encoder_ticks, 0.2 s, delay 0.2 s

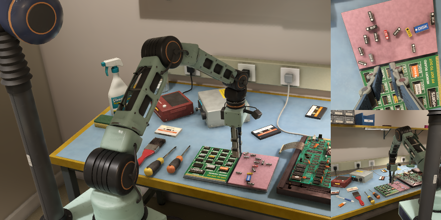R joints -11 50 -18 80 18 53 61, 612 1 886, -1 0 -100, -95 -30 1, 19. Torso joints 377. Base. Camera -585 -769 1815, 65 60 -46, 63 -77 -10
1918,2622,1841,2962,2251,2649,2740,19,377,0,0,2048

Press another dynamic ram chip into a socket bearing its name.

2022,2675,1847,2857,2245,2694,2649,19,377,0,0,2048
